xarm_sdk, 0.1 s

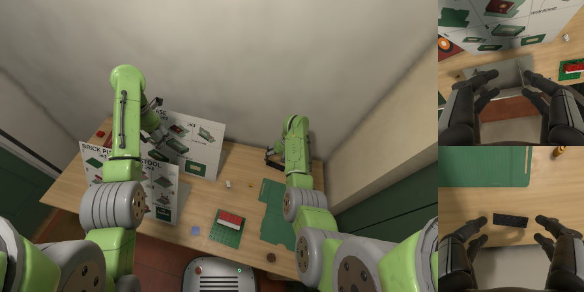R 567 -285 79, 0 0 -100, 31 95 0, 82, tips 18 -48 146, 18 50 146, -18 51 147, -18 -52 147. L 520 237 306, 0 0 -100, -49 -87 0, 41, tips 19 28 146, 18 -29 147, -18 -28 146, -18 28 146. Base. Head 0 55. Camera 104 0 864, 57 0 -82, 0 -100 0
right.set_servo_cartesian([567.0, -284.7, 79.1, 180.0, 0.1, 161.7])
right.set_gripper_position(551)
right.move_thumb(18.5, -47.7, 146.5)
right.move_index(18.4, 50.0, 146.4)
right.move_middle(-18.4, 50.7, 146.6)
right.move_ring(-18.4, -51.9, 146.9)
left.set_servo_cartesian([520.4, 237.0, 305.9, -179.8, 0.0, -29.3])
left.set_gripper_position(279)
left.move_thumb(18.5, 28.4, 146.3)
left.move_index(18.4, -28.9, 146.5)
left.move_middle(-18.4, -28.3, 146.3)
left.move_ring(-18.4, 28.0, 146.5)
base.move(0.0, 0.0, 0.0)
head.move(0.0, 55.0)

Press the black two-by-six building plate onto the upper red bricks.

right.set_servo_cartesian([569.0, -285.4, 80.3, 180.0, 0.0, 171.2])
right.set_gripper_position(469)
right.move_thumb(18.5, -46.5, 146.5)
right.move_index(18.4, 38.0, 137.9)
right.move_middle(-18.4, 38.7, 139.6)
right.move_ring(-18.4, -40.9, 141.9)
left.set_servo_cartesian([520.6, 236.9, 305.9, -179.8, 0.0, -29.3])
left.set_gripper_position(278)
left.move_thumb(18.5, 27.9, 146.4)
left.move_index(18.4, -28.6, 146.5)
left.move_middle(-18.4, -28.3, 146.1)
left.move_ring(-18.4, 27.7, 145.9)
base.move(0.1, 0.0, 0.0)
head.move(0.1, 55.0)
